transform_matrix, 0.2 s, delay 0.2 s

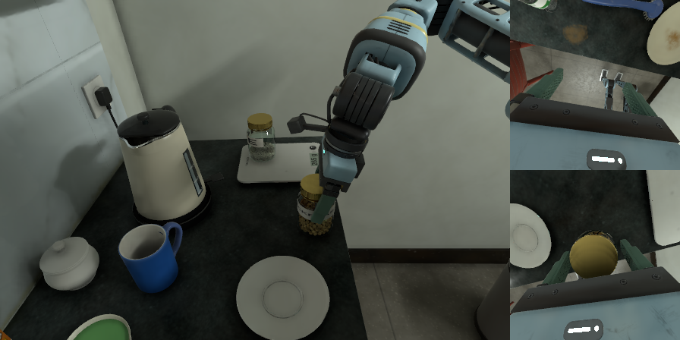R 470 -287 75, 28 -2 -96, -8 -100 0, 88. L 439 347 240, 0 0 -100, 0 -100 0, 110. Camera 530 163 480, 10 -80 -59, -99 -6 -8
right matrix: 0.957 -0.081 0.280 0.470 -0.077 -0.997 -0.024 -0.287 0.281 0.002 -0.960 0.075; gripper: 0.088
left matrix: 1.000 0.000 0.000 0.439 0.000 -1.000 0.000 0.347 0.000 0.000 -1.000 0.240; gripper: 0.110

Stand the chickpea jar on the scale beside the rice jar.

right matrix: 0.957 -0.078 0.280 0.474 -0.076 -0.997 -0.020 -0.287 0.281 -0.002 -0.960 0.060
left matrix: 1.000 0.000 0.000 0.439 0.000 -1.000 0.000 0.346 0.000 0.000 -1.000 0.240
